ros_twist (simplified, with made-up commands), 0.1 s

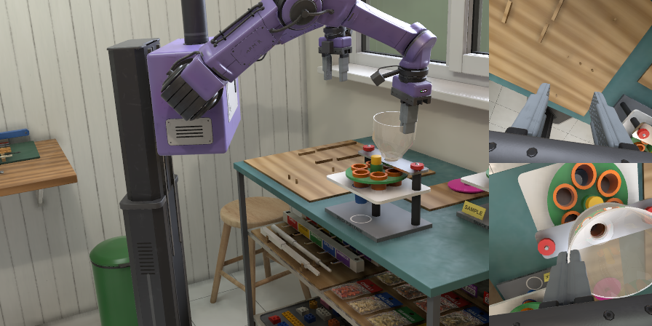R 562 -46 259, -5 12 -99, -42 90 13, 3. L 410 385 321, 0 0 -100, 74 -67 0, 51. Base. Camera 324 -1486 634, -11 95 -30, 99 10 -7

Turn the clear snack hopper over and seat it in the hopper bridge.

right_twist: {linear: {x: -0.005, y: 0.013, z: 0.001}, angular: {x: -0.12, y: -0.05, z: 0.00}}
right_gripper: {position: 0.000}
left_twist: {linear: {x: 0.000, y: 0.000, z: 0.000}, angular: {x: 0.00, y: 0.00, z: 0.00}}
left_gripper: {position: 0.051}
cmd_vel: {linear: {x: 0.000, y: 0.000}, angular: {z: 0.00}}
